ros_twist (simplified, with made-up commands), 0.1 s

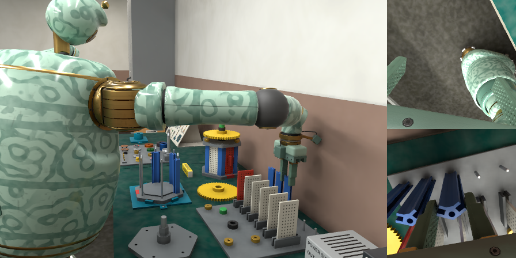R 549 -476 134, 0 -1 -100, -63 -77 1, 34. L 382 399 322, 0 1 -100, 0 -100 -1, 110. Base. Camera -400 -737 487, 82 54 -20, 55 -83 1

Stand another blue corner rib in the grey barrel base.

right_twist: {linear: {x: 0.010, y: 0.004, z: 0.132}, angular: {x: 0.00, y: 0.00, z: 0.00}}
right_gripper: {position: 0.030}
left_twist: {linear: {x: 0.000, y: 0.000, z: 0.000}, angular: {x: 0.00, y: 0.00, z: 0.00}}
left_gripper: {position: 0.110}
cmd_vel: {linear: {x: 0.000, y: 0.000}, angular: {z: 0.00}}
